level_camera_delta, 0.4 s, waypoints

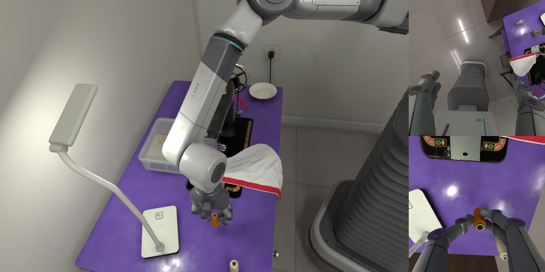R -41 654 315, 0 100 0, 99 0 -13, 12, tips 0 -13 146, 12 14 147, -12 17 147. L 388 235 217, 0 100 0, -79 0 61, 126, tips 0 75 145, 12 -74 147, -12 -74 147. Camera 727, -7 72 69, 100 10 0

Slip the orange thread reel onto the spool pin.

R567383583500500500488t500508497i500493498m500494498 L501500500500500500500
